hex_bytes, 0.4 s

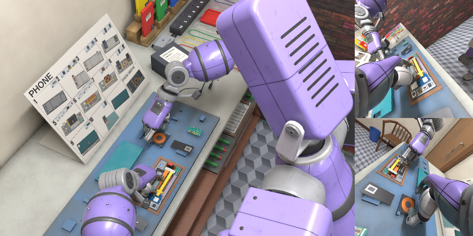R -68 1014 747, -7 100 2, -60 -3 -80, 28, tips 16 17 110, 16 77 111, 6 43 74, -10 40 66. L -91 1026 543, -2 100 -3, -46 -3 -89, 0, tips 33 -78 94, 29 -110 121, 5 -40 64, -10 -38 59. Base. Camera 1057, 0 78 63, 100 0 0

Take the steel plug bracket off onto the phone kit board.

90789D7EE836813B9FBCF80783B7CF8067CE7DB80080080080D8018097FD7FD844800800800FFF800800800800800800800800800800800800800800800
